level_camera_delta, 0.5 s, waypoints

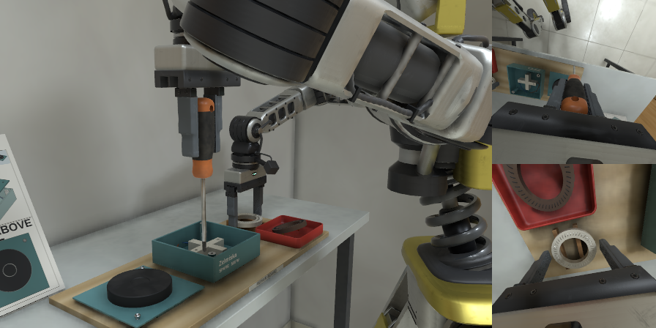R 1 325 1005, 0 100 0, -57 0 -82, 92. L -57 85 555, 1 100 0, -56 0 -83, 33. Base. Camera 368, 0 19 98, 100 0 0

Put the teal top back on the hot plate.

R500502500499500501474 L500500500500500500490 B500500500
